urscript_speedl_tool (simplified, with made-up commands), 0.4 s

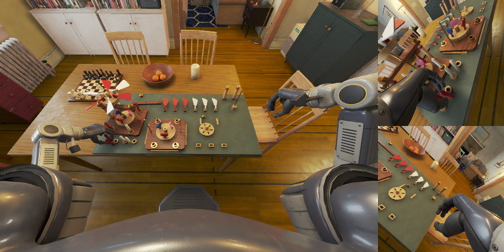R 337 394 313, 0 100 0, -17 0 98, 17, tips 15 31 125, 24 63 125, 6 63 125, -10 40 66, -21 39 60. L -448 626 301, 0 100 0, -64 0 -76, 25, tips 15 -26 124, 24 -67 125, 7 -65 126, -10 -40 66, -21 -39 59. Base. Head 0 58. Camera 712, 0 85 53, 100 0 0

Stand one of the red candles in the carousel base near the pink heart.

right: speedl(in_tool([0.000, 0.000, 0.000, 0.00, 0.00, 0.00]), a=5)
right: rq_move(210)
right: set_thumb([0.000, 0.000, 0.000])
right: set_index([0.000, 0.000, 0.000])
right: set_middle([0.000, 0.000, 0.000])
right: set_ring([0.000, 0.000, 0.000])
right: set_little([0.000, 0.000, 0.000])
left: speedl(in_tool([0.000, 0.000, 0.024, 0.00, 0.00, 0.00]), a=5)
left: rq_move(229)
left: set_thumb([0.000, -0.012, 0.000])
left: set_index([0.000, 0.015, 0.000])
left: set_middle([0.000, 0.018, 0.000])
left: set_ring([0.000, 0.000, 0.000])
left: set_little([0.000, 0.000, 0.000])
set_base([0.000, 0.000, 0.000])
set_head([0.00, 0.00])
